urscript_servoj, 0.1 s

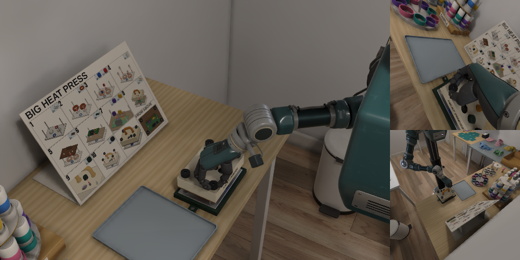R joints 1 40 -31 115 27 -55 11, 424 -124 95, 1 0 -100, 87 50 0, 16, tips 15 32 123, 23 62 124, 6 64 124, -10 40 62, -21 40 56. Torso joints 843. Base. Camera 73 631 1024, 35 -66 -66, -88 -47 -1
servoj([0.0178, 0.7016, -0.5392, 1.9986, 0.4785, -0.9610, 0.1858])
rq_move(213)
set_thumb([0.015, 0.032, 0.123])
set_index([0.023, 0.062, 0.124])
set_middle([0.006, 0.064, 0.124])
set_ring([-0.010, 0.040, 0.062])
set_little([-0.021, 0.040, 0.056])
set_torso([0.843])
set_base([0.000, 0.000, 0.0000])

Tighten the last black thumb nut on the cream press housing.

servoj([-0.0313, 0.6162, -0.4921, 2.0279, 0.2984, -1.0473, 0.3450])
rq_move(252)
set_thumb([0.019, 0.064, 0.109])
set_index([0.021, 0.046, 0.119])
set_middle([0.006, 0.048, 0.117])
set_ring([-0.010, 0.040, 0.060])
set_little([-0.020, 0.040, 0.055])
set_base([0.000, 0.000, 0.0001])
